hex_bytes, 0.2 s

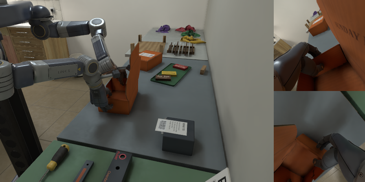R -131 460 752, 22 57 79, -3 81 -58, 36, tips 15 21 124, 24 73 125, 6 72 125, -10 41 66, -22 39 59. L -82 481 980, 15 96 25, -17 28 -95, 10, tips 15 -35 123, 24 -60 125, 6 -60 123, -10 -44 57, -22 -42 52. Base. Camera 539, 0 48 88, 100 1 0

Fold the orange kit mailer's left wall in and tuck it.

8008008008008008009E08008008008008008008008008008008008008008008007FE8138428B48047EDFFF7FF81180A7FB7F37FE8008008008008008007FB8007F4800800800
